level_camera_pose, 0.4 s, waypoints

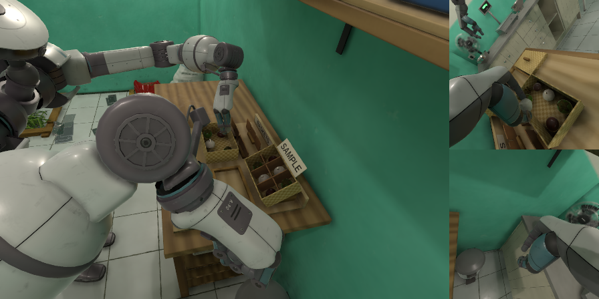R 42 375 156, 0 100 0, 89 0 -46, 4, tips 21 40 153, 24 76 154, 9 54 93. L 34 541 730, 17 98 -1, 14 -1 99, 18, tips 21 -31 154, 23 -83 155, 9 -54 83. Base. Camera 649, 4 67 74, 100 -6 0
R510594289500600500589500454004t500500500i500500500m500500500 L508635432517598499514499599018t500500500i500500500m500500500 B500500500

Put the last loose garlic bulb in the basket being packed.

L508638432517598498514499599002t501493499i501506499m500501501
